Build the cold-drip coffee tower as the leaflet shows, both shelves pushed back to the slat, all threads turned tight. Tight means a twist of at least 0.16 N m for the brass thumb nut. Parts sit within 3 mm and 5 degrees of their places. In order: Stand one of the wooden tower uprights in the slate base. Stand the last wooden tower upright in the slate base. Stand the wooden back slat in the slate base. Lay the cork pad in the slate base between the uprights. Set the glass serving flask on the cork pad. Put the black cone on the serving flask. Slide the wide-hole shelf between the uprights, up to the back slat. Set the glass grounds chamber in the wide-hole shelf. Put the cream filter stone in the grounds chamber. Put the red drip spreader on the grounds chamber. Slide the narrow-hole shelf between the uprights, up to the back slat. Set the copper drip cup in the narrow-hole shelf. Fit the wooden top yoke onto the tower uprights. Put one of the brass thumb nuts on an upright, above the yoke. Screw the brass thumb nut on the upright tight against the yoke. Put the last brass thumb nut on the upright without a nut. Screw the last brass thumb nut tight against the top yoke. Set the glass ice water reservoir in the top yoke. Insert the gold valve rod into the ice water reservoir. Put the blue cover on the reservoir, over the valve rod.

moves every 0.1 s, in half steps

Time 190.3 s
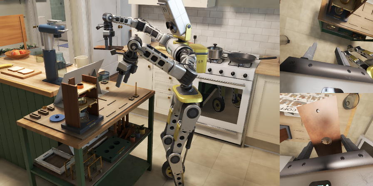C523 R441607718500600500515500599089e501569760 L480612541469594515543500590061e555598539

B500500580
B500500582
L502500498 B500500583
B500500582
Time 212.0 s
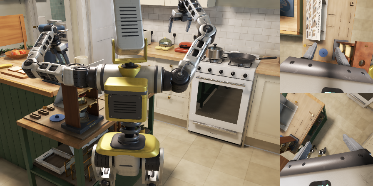C523 R557563641491594533596500529104e581554568 L383612637521594527579500439061e364598561

hold
hold
L494510499502500498500
L483524496504500497500
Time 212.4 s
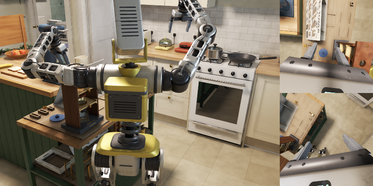C523 R557563641491594533596500528104e581554568 L382614637522594528579500439061e364598560

L469548497505492495500
L456570501507480495500
L444588506509462495500
L437598513510448497497
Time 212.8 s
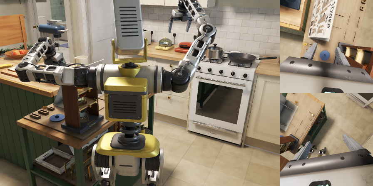C523 R557563641491594533596500528104e581554568 L372629637519591537589500455059e360599549

L432604518508434497500
L431606523506428499496
L429606523506424499500
L428606521506424501496
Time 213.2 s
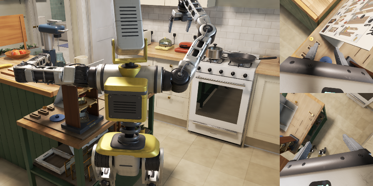C523 R557563641491594533596500528104e581554568 L357652642498589545600500506049e359599545

L428606519506424501500
L432606518507426503497
L438600515507432503500
L449594514505442503500
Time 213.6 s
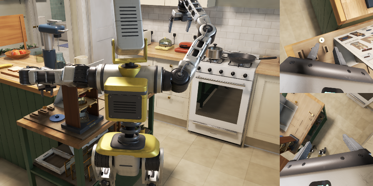C523 R557563641491594533596500528104e581554568 L345671645476588542587500549046e361606551

L465580509503460504500
L481564505502476502500e515524532
L490540503502488502500
L498522502
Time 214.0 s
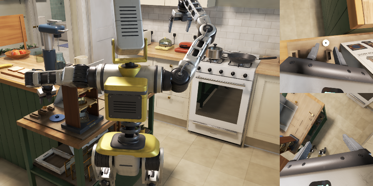C523 R557563641491594533596500528104e581554568 L340685646467587538575500566046e364612558

L500510500
hold
hold
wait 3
L498506502
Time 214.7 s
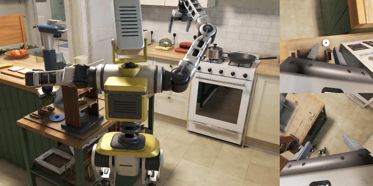C523 R557563641491594533596500528104e581554568 L340686646467586538575500566046e365612558

L495514505
L489526510
L486534514498500498500
L486536516
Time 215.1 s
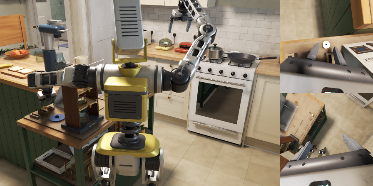C523 R557563641491594533596500528104e581554568 L338691648467587537575500566046e367616562

L488532516
L491522509
L495512505
L496504503
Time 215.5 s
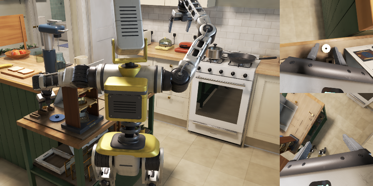C523 R557563641491594533596500528104e581554568 L336696650467587537575500566046e370619566

hold
L500500500
hold
L500500498500500500460
L500500500500500500460
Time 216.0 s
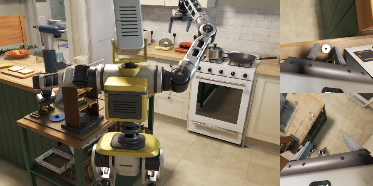C523 R557563641491594533596500528104e581554568 L336696650467587537575500566035e370619566

L500500500500500500465
hold
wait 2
L500492500
L502480498500498500500
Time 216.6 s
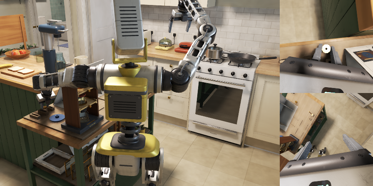C523 R557563641491594533596500528104e581554568 L336696650467587537575500566027e370619566

L507456493502496500500
L512432484500492500500
L522408470500488500500
L533392461500484500500
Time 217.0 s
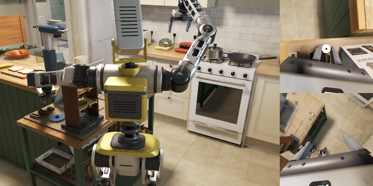C523 R557563641491594533596500528104e581554568 L338683647465587535571500570027e365612559

L536382456500480500500
L538380454500478500500
L539380452500478500500
L541380451498478500500
